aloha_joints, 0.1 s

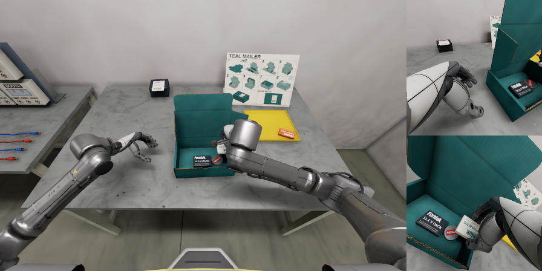R joints 34 34 -55 129 14 -99 69, 535 -95 129, 0 0 -100, 100 5 0, 45, tips 14 21 133, 26 81 136, 7 82 135, -11 46 60. L joints 5 46 -20 127 46 -57 51, 530 221 105, -4 -57 -82, -100 6 0, 60, tips 12 -13 134, 25 -89 136, 6 -89 135, -12 -89 131. Torso joints 794. Base. Head 0 49. Camera 132 1 669, 65 0 -76, 0 -100 0
[0.080, 0.811, -0.351, 2.222, 0.801, -0.995, 0.888, 0.58, 0.012, -0.013, 0.134, 0.025, -0.089, 0.136, 0.006, -0.089, 0.135, -0.012, -0.089, 0.131, 0.592, 0.589, -0.963, 2.256, 0.237, -1.736, 1.210, 0.43, 0.014, 0.021, 0.133, 0.026, 0.081, 0.136, 0.007, 0.082, 0.135, -0.011, 0.046, 0.060, 0.794, 0.000, 0.000, 0.000, 0.000, 0.856]

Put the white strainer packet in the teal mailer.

[0.080, 0.812, -0.350, 2.224, 0.802, -0.994, 0.888, 0.58, 0.013, -0.013, 0.134, 0.025, -0.089, 0.136, 0.006, -0.089, 0.136, -0.012, -0.089, 0.131, 0.649, 0.468, -1.024, 2.192, 0.201, -1.792, 1.252, 0.29, 0.013, 0.038, 0.131, 0.025, 0.073, 0.135, 0.007, 0.073, 0.133, -0.011, 0.046, 0.060, 0.793, 0.000, 0.000, 0.000, 0.002, 0.856]
